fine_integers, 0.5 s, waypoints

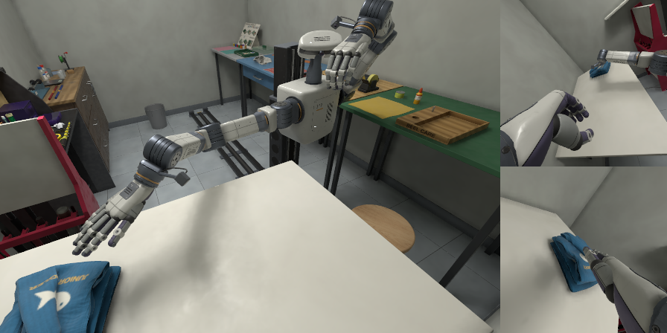R 291 -936 897, 5 -26 -96, 22 -94 26, 30, tips 56 104 74, 27 144 97, 4 153 102, -18 145 97, -40 123 85. L 370 -306 1143, 5 -25 -97, -13 96 -25, 22, tips 15 -28 124, 21 -66 125, 4 -65 125, -13 -67 121, -28 -68 109. Base. Camera 777 -917 1362, -66 48 -58, 61 79 -5
29125,-93589,89714,28570,3337,355,2975,5610,10386,7427,2663,14383,9693,445,15340,10177,-1778,14478,9734,-3970,12283,8540,37001,-30608,114288,-2082,30773,-3923,2238,1509,-2813,12433,2122,-6553,12519,443,-6547,12502,-1267,-6653,12134,-2765,-6797,10940,0,0,0

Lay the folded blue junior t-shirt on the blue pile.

34372,-92723,92841,29745,4004,201,2978,5601,10413,7442,2657,14384,9701,453,15268,10250,-1788,14473,9688,-3975,12223,8589,37004,-30634,114269,-2080,30778,-3927,2288,1515,-2750,12449,2118,-6609,12559,445,-6553,12499,-1265,-6659,12131,-2751,-6746,10935,14,-1,6
